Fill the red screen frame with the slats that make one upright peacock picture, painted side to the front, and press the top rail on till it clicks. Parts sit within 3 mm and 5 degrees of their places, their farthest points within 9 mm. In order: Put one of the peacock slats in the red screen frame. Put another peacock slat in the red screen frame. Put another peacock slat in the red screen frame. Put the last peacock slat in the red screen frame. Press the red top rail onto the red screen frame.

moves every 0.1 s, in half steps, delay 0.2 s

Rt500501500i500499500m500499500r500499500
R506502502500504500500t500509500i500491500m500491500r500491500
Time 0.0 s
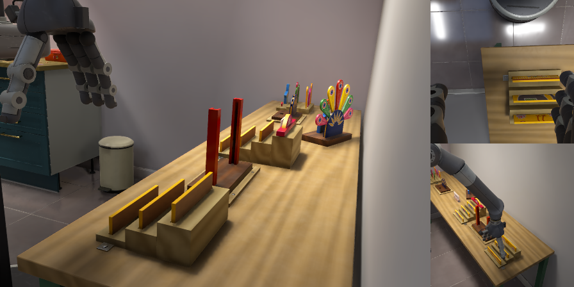C516 R435526409500600500544500590152t500408676i530590678m500590678r470590678e386386459

R516506502501512498500t500512500i500488500m500488500r500488500
R528512502501522498500t500511499i500489499m500489499r500489499
R538514502501530496500t500508499i500490499m500490499r500490499
R544516504501534496500t500507500i500489500m500489500r500489500
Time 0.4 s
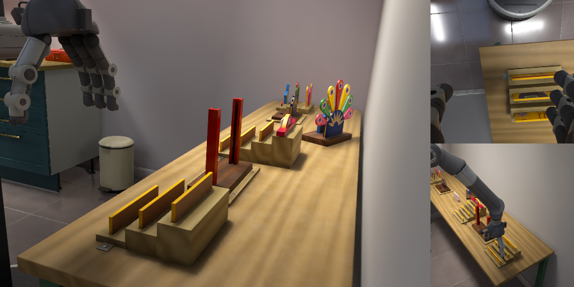C516 R437527410501600500550499587139t500417677i530580679m500580679r470580679e387387458

R547518504501536496500t500507500i500488500m500488500r500488500
R547518504502536494500t500507500i500488500m500488500r500488500
R547518504502534494500t500507500i500488500m500488500r500488500
R545518505501534496500t500508499i500488500m500488500r500488500
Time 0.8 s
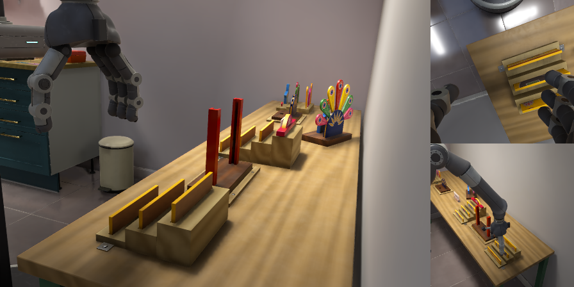C516 R447531411504600501571497570118t500426676i530567678m500567678r470567678e394390458

R547516504501536496500t500508499i500488500m500488500r500488500
R548518505502536494500t500509499i500488500m500488500r500488500
R547518504502536494500t500510500i500488500m500488500r500488500
R547516504502536494500t500511500i500488500m500488500r500488500
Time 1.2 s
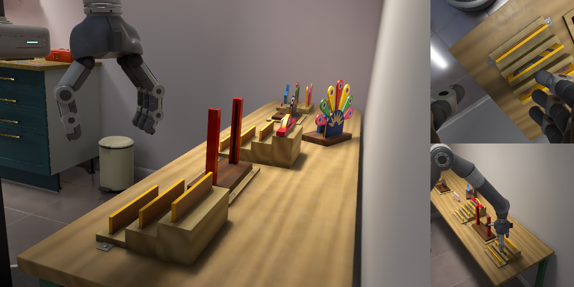C516 R458535411507600500588493548095t500434676i530552678m500552678r470552678e401395458

R545518505502534494500t500511500i500488500m500488500r500488500
R545518505501534496500t500511500i500488500m500488500r500488500
R545518505501536496500t500512500i500488500m500488500r500488500
R548518505502536494500t500512500i500488500m500488500r500488500
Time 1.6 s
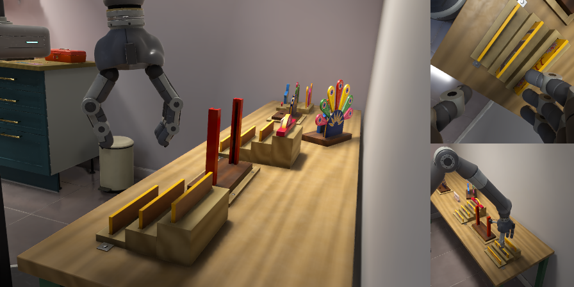C516 R468539412511599500597490522070t500445676i530538678m500538678r470538678e408400459

R547518504502536494500t500512500i500494500m500494500r500494500
R545522505501536496500t500512500i500495500m500495500r500495500
R547526504501534496500t500512500i500496500m500496500r500496500e539532525
R545536505501534496500t500512500
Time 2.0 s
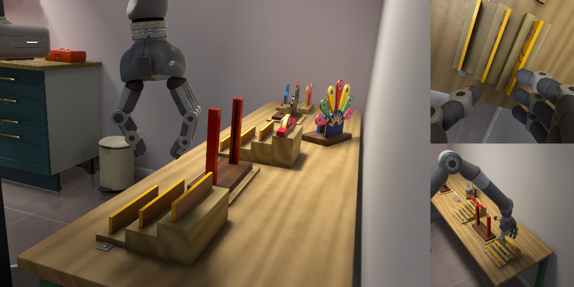C516 R479543413514599497599486493045t500458676i530527678m500527678r470527678e415405462

R544552504501532496500t500508500i500499500m500499500r500499500
R532556503501524496500t500505498i500496499m500496499r500496499
R516550502500514497500t500503500i500499500m500499500r500499500
R504532501t500505498i500497499m500497499r500497499
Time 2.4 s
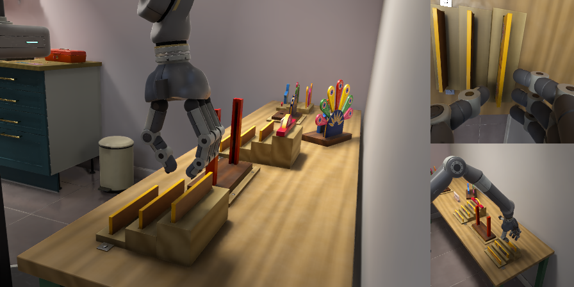C516 R489553414515599495594484468030t500470676i530524678m500524678r470524678e425415466

R500512500500500497500t500512496i500494498m500494498r500494498
Rt500501500i500499500m500499500r500499500
Rt500505499i500498499m500498499r500498499
Rt500495503i500502502m500502502r500502502
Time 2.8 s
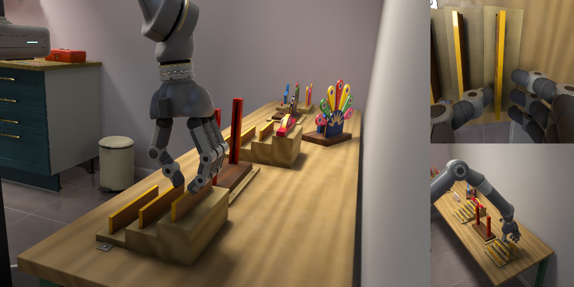C516 R490559414516599494592483464018t500477673i530519677m500519677r470519677e428420465

R500510500t500500502i500498501m500498501r500498501
R500526497t500501502
R500534497t500503501i500495500m500495500r500495500
R501534498t500504500i500495500m500495500r500495500
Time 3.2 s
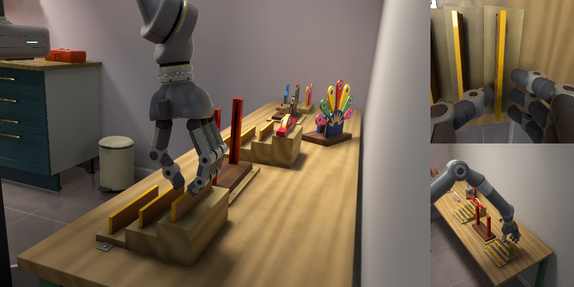C516 R490560414516598494592483465020t500476675i530519678m500519678r470519678e428420465

R500524500t500505500i500495500m500495500r500495500
Rt500505500i500495500m500495500r500495500
Rt500505500i500495500m500495500r500495500
Rt500505500i500495500m500495500r500495500
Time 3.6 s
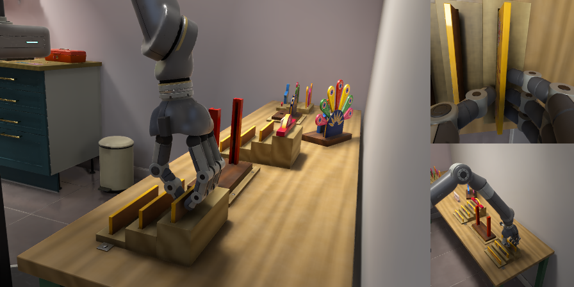C516 R490566414516598494592483465010t500480676i530514678m500514678r470514678e430425463

Rt500500499i500495500m500495500r500495500
Rt500509496i500496498m500496498r500496498
Rt500517492i500493496m500493496r500493496
Rt500524489i500490495m500490495r500490495
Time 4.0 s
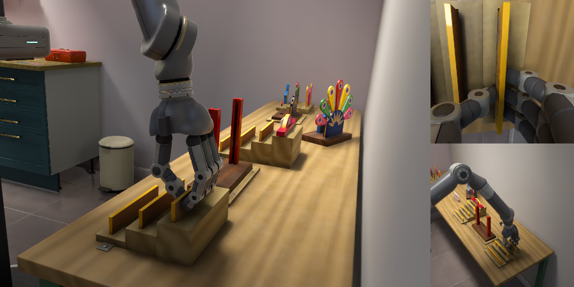C516 R490566414516598494592483465005t500481676i530510679m500510679r470510679e430425463

hold
R500488500i500489495
R500470500m500489495r500489495
R500446500
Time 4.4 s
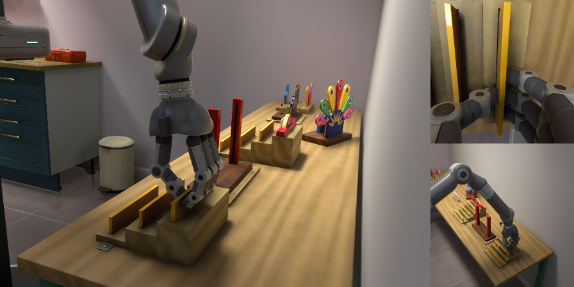C516 R490566414516598494592483465002t500484675i530510678m500510678r470510678e430425463

R500422500
R500406500
R499398502
R502398511
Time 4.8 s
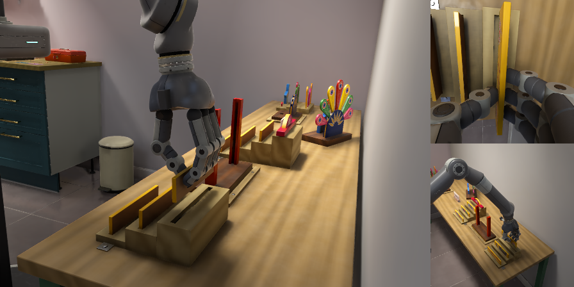C516 R490552414517598494592482465002t500484675i530510678m500510678r470510678e426417465

R505398523e471454541
R510412544502500501500
R516430570503500502500
R521454588503500502500
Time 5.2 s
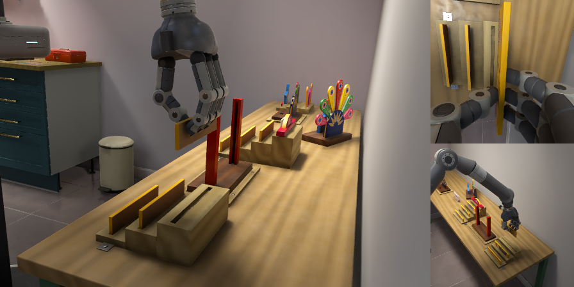C516 R491530418517598494592482465002t500484675i530510678m500510678r470510678e419405473

R522476597503500502500
R523492602504500501500
R525498603504500501500
R523500602504500501500
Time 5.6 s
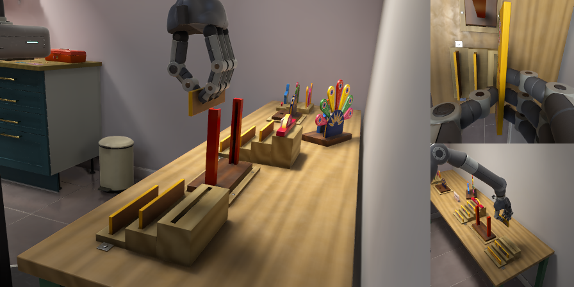C516 R495521438516599496592484464002t500484675i530510678m500510678r470510678e415399483

R523500602504500501500
R522500604504498501500e501504547
R521498601504498501500
R521500601504500501500
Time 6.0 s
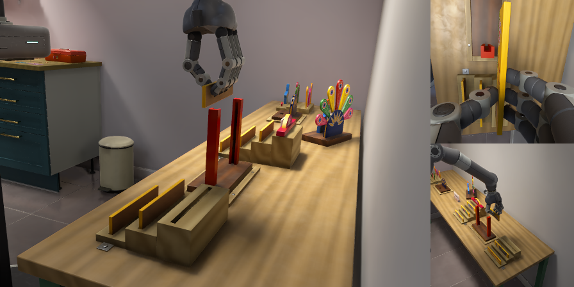C516 R500521461516599499592485464002t500484675i530510678m500510678r470510678e414398493

R522502597504500501500
R519508577504500501500
R510518549
R504518522
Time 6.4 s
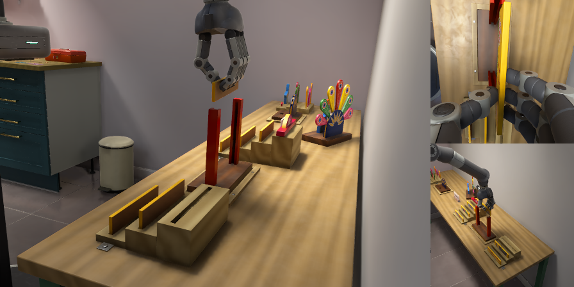C516 R505521483515599502592487464002t500484675i530510678m500510678r470510678e414400503

R501508506
hold
hold
R500500500
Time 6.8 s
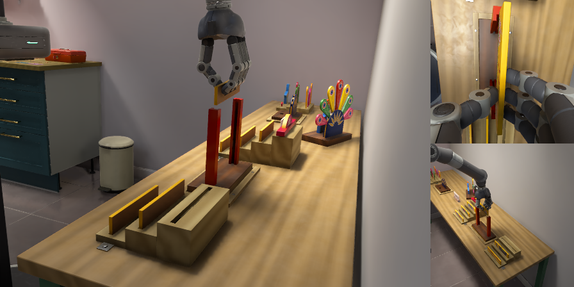C516 R506524488515599503592487463002t500484675i530510678m500510678r470510678e416402506

R501514498
R501528498502498501500
R501526498500498503500
R500518497496500502500
R500516500493500503500
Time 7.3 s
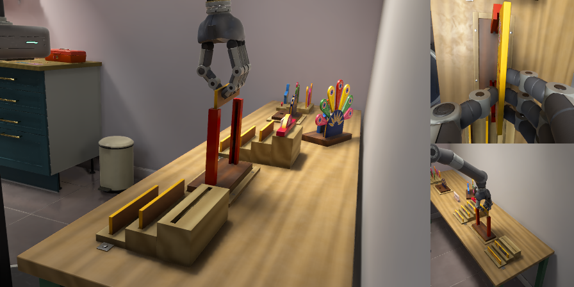C516 R506528488514599503593488464002t500484675i530510678m500510678r470510678e417403505

R499522502492500501500
R500538503492500501500
R500552503494500501500
R499568502497500498500
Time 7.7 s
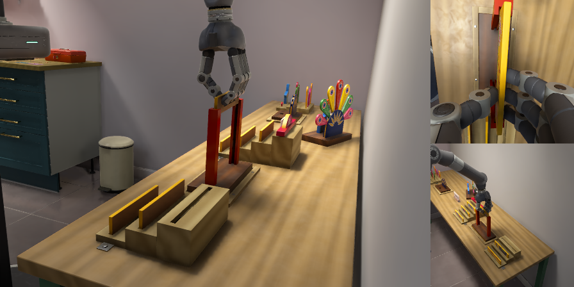C516 R507532488513599499593488465002t500484675i530510678m500510678r470509678e420406508

R500582500496500495500
R498588499497500493500e530542509
R497588500499500494500
R499586502499500494500
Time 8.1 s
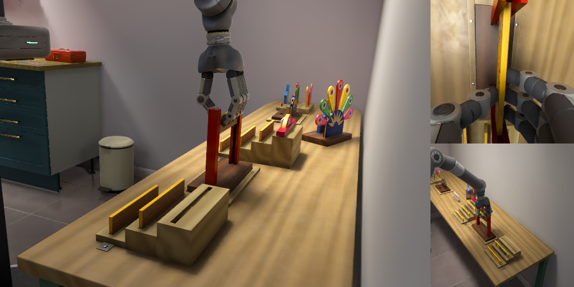C516 R507547488513599495593486465002t500484675i530510678m500510678r470509678e425414510

R499582502499500494500
R500568500499500494500
R500554500499500494500
R498534499
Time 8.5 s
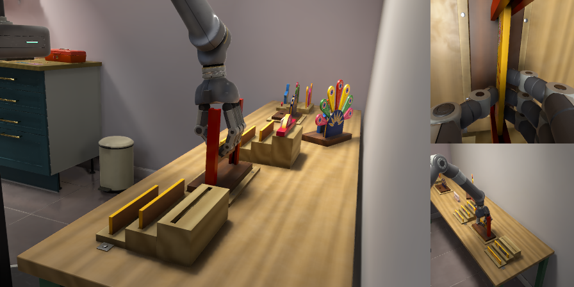C516 R506567488517598494592482465002t500484675i530510678m500510678r470509678e432425510

R497518500
R499506502
hold
hold
